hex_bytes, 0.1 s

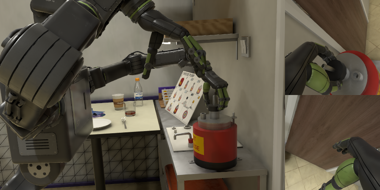R 61 76 624, 0 100 0, 100 0 -6, 96, tips 15 -12 123, 21 106 124, 4 106 125, -13 107 122, -28 104 102. L 265 272 1079, -1 100 -1, -60 0 80, 45, tips 15 -17 124, 24 -77 126, 6 -76 125, -10 -42 56, -22 -42 51. Base. Camera 501, -1 19 98, 100 6 0

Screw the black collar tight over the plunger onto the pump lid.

8008068028008008000008008008008008008008008008008008008008008008008027FC805807807923B107F986981A8077C780A8017C9813800800800800800800800800800
